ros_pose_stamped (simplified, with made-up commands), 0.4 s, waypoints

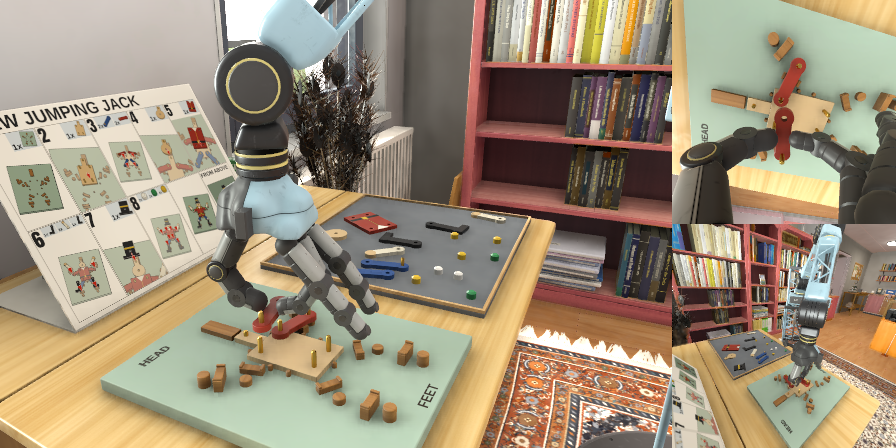R 849 -12 86, -1 0 -100, -84 54 1, 12, tips 0 -19 158, 30 117 163, 0 16 160, -30 121 161. Base. Camera 931 579 421, -25 -90 -35, -96 28 -1
pose: {position: {x: 0.8489, y: -0.0116, z: 0.0864}, orientation: {x: 0.478, y: -0.878, z: -0.001, w: 0.004}}
gripper: {position: 0.0124}
thumb: {thumb_x: 0.0000, thumb_y: -0.0195, thumb_z: 0.1578}
index: {index_x: 0.0303, index_y: 0.1167, index_z: 0.1628}
middle: {middle_x: 0.0000, middle_y: 0.0162, middle_z: 0.1598}
ring: {ring_x: -0.0303, ring_y: 0.1207, ring_z: 0.1607}
base: {forward: 0.0000, left: 0.0000, turn_left: 0.000}

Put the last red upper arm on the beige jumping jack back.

pose: {position: {x: 0.8763, y: 0.0097, z: 0.0648}, orientation: {x: 0.517, y: -0.856, z: 0.000, w: 0.000}}
gripper: {position: 0.0102}
thumb: {thumb_x: 0.0000, thumb_y: -0.0188, thumb_z: 0.1573}
index: {index_x: 0.0303, index_y: 0.1170, index_z: 0.1625}
middle: {middle_x: 0.0000, middle_y: 0.0148, middle_z: 0.1594}
ring: {ring_x: -0.0303, ring_y: 0.1205, ring_z: 0.1609}
